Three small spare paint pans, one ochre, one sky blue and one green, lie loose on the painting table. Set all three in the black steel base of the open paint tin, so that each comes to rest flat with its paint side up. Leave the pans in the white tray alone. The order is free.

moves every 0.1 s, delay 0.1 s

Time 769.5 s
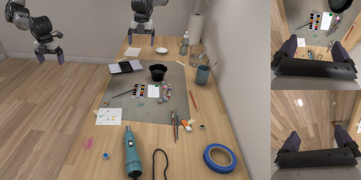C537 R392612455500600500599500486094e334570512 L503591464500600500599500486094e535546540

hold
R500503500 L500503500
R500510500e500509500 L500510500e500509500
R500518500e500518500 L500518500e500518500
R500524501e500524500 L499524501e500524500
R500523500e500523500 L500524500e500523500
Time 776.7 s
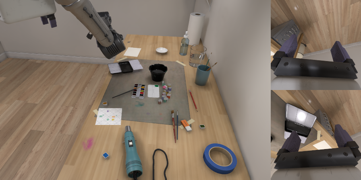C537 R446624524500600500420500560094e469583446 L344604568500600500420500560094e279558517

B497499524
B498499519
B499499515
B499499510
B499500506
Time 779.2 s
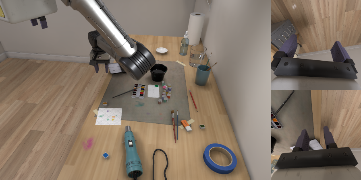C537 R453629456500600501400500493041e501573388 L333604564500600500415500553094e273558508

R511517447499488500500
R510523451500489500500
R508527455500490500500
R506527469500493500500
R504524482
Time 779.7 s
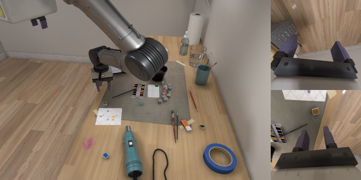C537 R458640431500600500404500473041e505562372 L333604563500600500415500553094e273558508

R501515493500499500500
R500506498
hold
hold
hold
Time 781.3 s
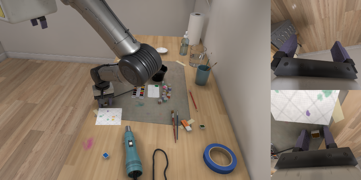C537 R457656428500600500404500471032e501567373 L333604564500600500415500553094e273558508

hold
hold
hold
hold
R500487500
R501473502
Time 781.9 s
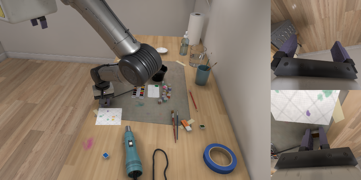C537 R458656427500600500404500471019e501567372 L333604564500600500415500553094e273558508

R504461511e515486503
R507458523
R511462536
R513471545
R515481550
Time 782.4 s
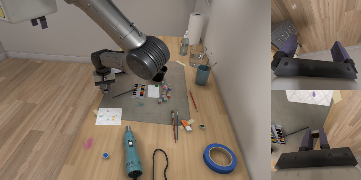C537 R461637438500600500404500471019e507563378 L333604563500600500415500553094e273558508

R515487553
R516493554
R516496555500499500500
R516499554
R516500554
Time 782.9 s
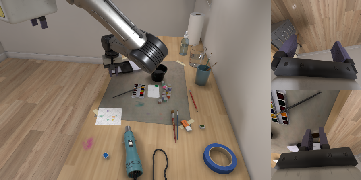C537 R468632465500600500405500470019e507569398 L333604563500600500415500553094e273558508

R516501554
R516503554
R516506553
R516510552
R515517549
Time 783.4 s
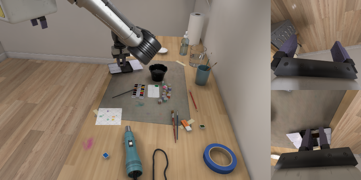C537 R477634493500600499405500470019e503573420 L333604564500600500415500553094e273558508

R513523543
R508526529
R504524515
R502516504
hold
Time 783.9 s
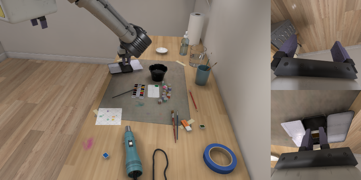C537 R481645509500600500405500470019e496575433 L333604564500600500415500553094e273558508

hold
hold
R500508500500501500500e499499503
R501515501
R501520502500501500500
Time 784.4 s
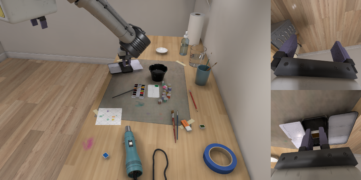C537 R481648509500600500404500471019e495575434 L333604563500600500415500553094e273558508

R500519501500501500500
R500516500
R500511500500500500510
R500506500
R500503500
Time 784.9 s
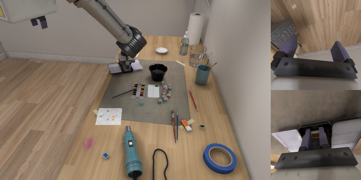C537 R482656510500600499404500471019e492577436 L333604563500600500415500553094e273558508

hold
hold
hold
hold
hold
hold
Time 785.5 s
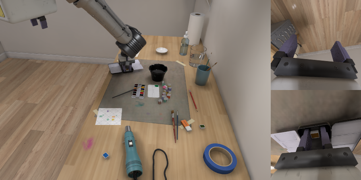C537 R481656510500600500404500471029e492577436 L333604564500600500415500553094e273558508

hold
R500487500
R500472498500500500511
R502459489
R501456476500499500500
R501463461500497500500
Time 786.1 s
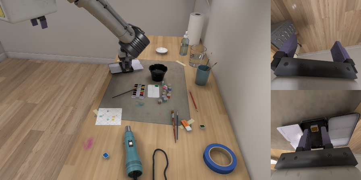C537 R482644507500600500404500471030e499574429 L333604564500600500415500553094e273558508

R500473451500496500500
R501483445499496500500
R501489442499496501500
R501494441500495501500
R501497441500495500500
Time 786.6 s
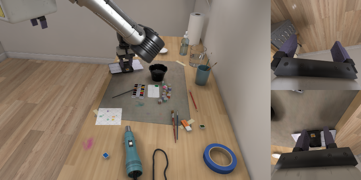C537 R482633481500600500406500465040e510567403 L333604564500600500415500553094e273558508

R500499441500494500500
R500500442499494500500e512474456
R501501441499494500500
R501500442500494500500
R500500441500494501500
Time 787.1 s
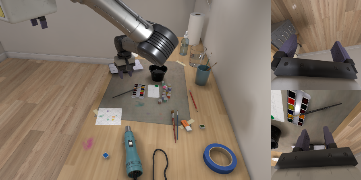C537 R483632451500600500411500455040e515553380 L333604564500600500415500553094e273558508

R500500441500493501500
R501501442500493500500
R501500442500494500500
R501500442499494500500
R501500442499494500500
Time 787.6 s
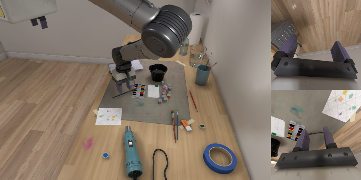C537 R483632421500600500416500445040e517535364 L333604564500600500415500553094e273558508

R498500442500494500500
R495500442500494500500
R490500443500494500500
R485501444500494500500
R482503444500494500500
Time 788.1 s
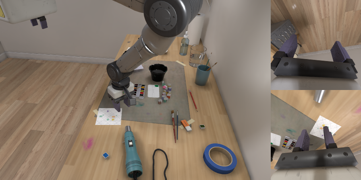C537 R481632391500600500423500436040e517520357 L333604564500600500415500553094e273558508

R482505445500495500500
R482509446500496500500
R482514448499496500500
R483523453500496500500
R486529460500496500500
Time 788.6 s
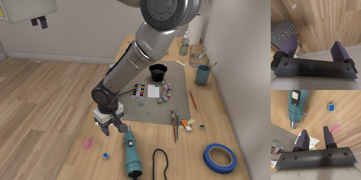C537 R472637363500600500429500430040e514523353 L333604563500600500415500553094e273558508

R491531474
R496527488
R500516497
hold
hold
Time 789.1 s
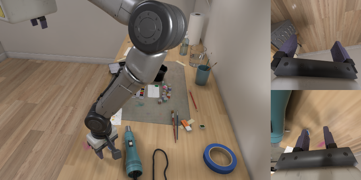C537 R469649354500600500430500428040e509532351 L333604564500600500415500553094e273558508

hold
R501492504500500500489
R503484510
R509488524500501500500
R513498536
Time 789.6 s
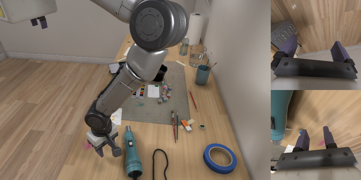C537 R470645356500600500430500428040e512528352 L333604563500600500415500553094e273558508

R510509534500501500500
R506514522
R503511509
hold
hold
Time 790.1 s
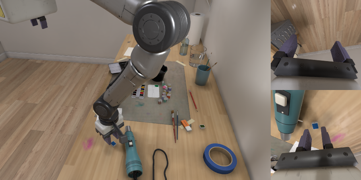C537 R473649368500600500430500429029e512532354 L333604564500600500415500553094e273558508

hold
R499509499500501500500
R500516498500502500500
R499518499e496515503
R500513499500501500483
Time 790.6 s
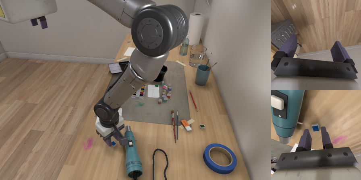C537 R474653368500600500428500430029e510536354 L333604564500600500415500553094e273558508

R501508500
R500504499
hold
hold
hold
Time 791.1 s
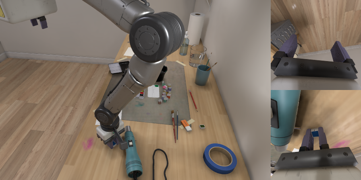C537 R474656368500600500428500431017e510538354 L333604564500600500415500553094e273558508

hold
R500500500500500500495
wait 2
R500485501500500500506
R501470503
R506459512500501500500
R509457524
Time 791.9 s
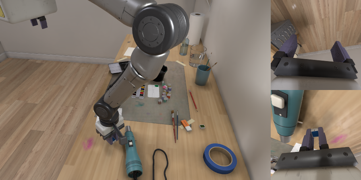C537 R474646369500600500428500431016e513530354 L333604563500600500415500553094e273558508

R513462539500503500500
R516472548500504500500
R517482554500504500500
R517488556501504500500
R513493558501505500500
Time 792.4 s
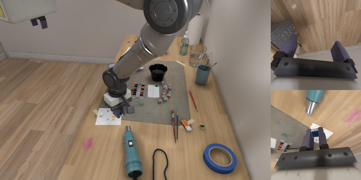C537 R482633393500600500424500436017e518522358 L333604563500600500415500553094e273558508

R508497559500506500500
R503499559500506500500
R500500559500506500500
R499500559501506500500
R498501560501506500500
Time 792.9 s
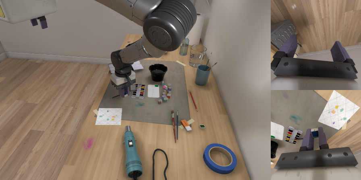C537 R483632424500600500417500444017e517538367 L333604563500600500415500553094e273558508

R498500560500506500500e498537534
R498500559500507500500e498535538
R498500559500507499500
R498500559500507500500
R498500560500506500500
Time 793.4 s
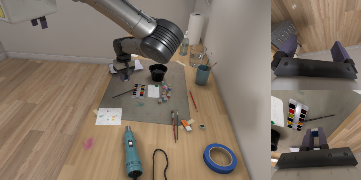C537 R482632454500600500411500454017e515556386 L333604563500600500415500553094e273558508

R499500559500506500500
R498500559500506500500
R498500559501506500500
R498501559501506499500
R498503559500505499500
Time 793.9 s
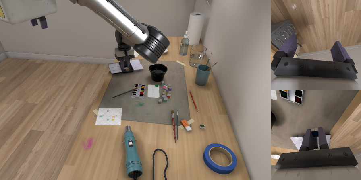C537 R481632485500600500407500464017e509568410 L333604564500600500415500553094e273558508

R498505559500505500500
R498509558500504500500
R499516554501504500500
R499523548501503499500
R499526532
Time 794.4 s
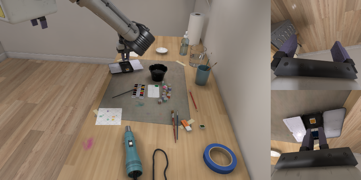C537 R480639513500600500404499471017e497573436 L333604564500600500415500553094e273558508

R499525517
R501517505
hold
hold
R500500499500501500500
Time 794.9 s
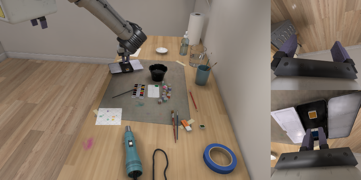C537 R479645518500600500404500471017e492574441 L333604564500600500415500553094e273558508

hold
hold
R500508502
R500516503
R499521502
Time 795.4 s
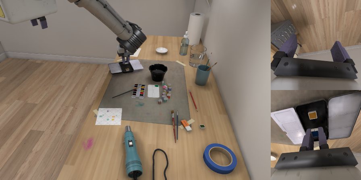C537 R479649519500600500404500472017e491575442 L333604564500600500415500553094e273558508

R499521501
R500517500
R500512501500499500510
R500506501
R500502500500500500500
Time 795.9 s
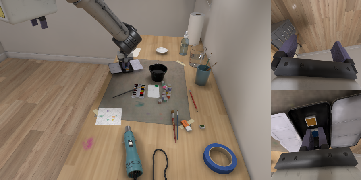C537 R479656519500600500404500471017e487577445 L333604564500600500415500553094e273558508

hold
hold
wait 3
R500487500
R501472498500500500514e517491492
R507459492
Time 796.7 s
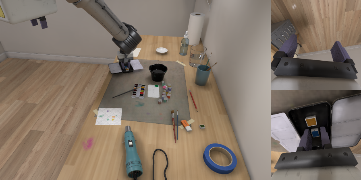C537 R479653519500600500404500472027e490575443 L333604563500600500415500553094e273558508

R514456482500501500500
R521462469
R527472460500502501500
R532482454
R533489453499502500500
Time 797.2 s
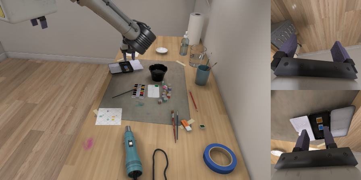C537 R489634505500600501404500474041e506569425 L333604564500600500415500553094e273558508

R534494452499502500500
R533497452500503500500
R534499452500503500500
R533500452
R533500453500502500500
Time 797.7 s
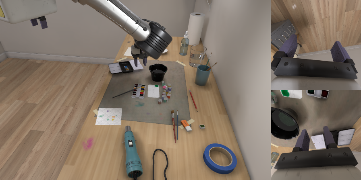C537 R506632481500600500403500478041e515560401 L333604563500600500415500553094e273558508

R533501452500503500500
R533501452500503500500e510473464
R534500452500503500500
R534500452500503500500
R534500452499503500500
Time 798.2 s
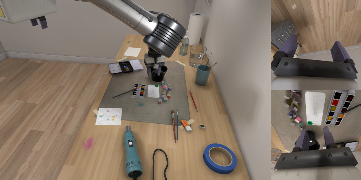C537 R524632457500600501402500482041e520547382 L333604564500600500415500553094e273558508

R533500452499503500500
R533500453500503500500
R533500453500503500500
R533500452
R533500452500502500500
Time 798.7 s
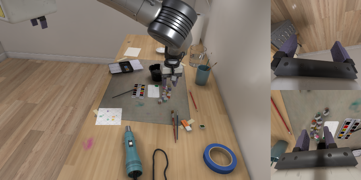C537 R541632432500600500401500487041e521534370 L333604563500600500415500553094e273558508

R534501452500503500500
R534503453500503500500
R533505453500502500500
R532509453500502500500
R531514454
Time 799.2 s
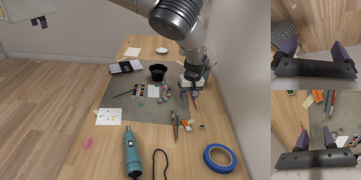C537 R558633408500600500400500491041e520529366 L333604564500600500415500553094e273558508

R528523459500502500500
R524529466
R515531478
R507528489
R502517498
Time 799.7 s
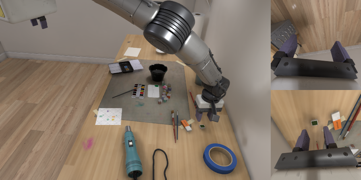C537 R571646390499600501400499494041e517543370 L333604563500600500415500553094e273558508

R500507501
hold
hold
R500509501
R500517501
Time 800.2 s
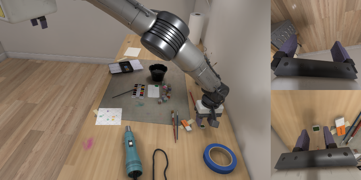C537 R571649390500600500400500494041e516546372 L333604563500600500415500553094e273558508

R499519501
R500514500499500500475
R501508499
R500504500
hold
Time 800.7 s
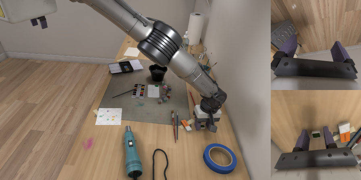C537 R571656390500600500400499494039e514553377 L333604564500600500415500553094e273558508

hold
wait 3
R500501500500500500495
hold
hold
R500486501500500500506
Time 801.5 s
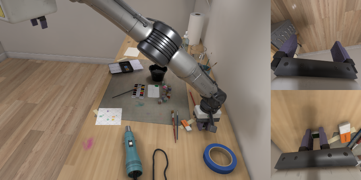C537 R571656390500600499400500494019e514553377 L333604564500600500415500553094e273558508

R498471503e511465479
R494457510
R486455521501499500500
R476462534
R470472542500498501500
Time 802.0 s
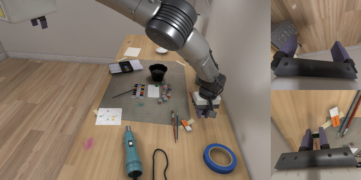C537 R565638398501600500400501493019e520532367 L333604563500600500415500553094e273558508

R468481547500498501500
R467488549500498500500
R467493550501498500500
R466497550501498500500
R467499550500498500500
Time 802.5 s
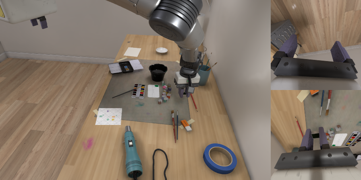C537 R548632423500600500401500489019e521531369 L333604564500600500415500553094e273558508

R466500550500497500500
R466500550500497501500
R467500549500497501500
R467500549500497500500
R467500549500497500500
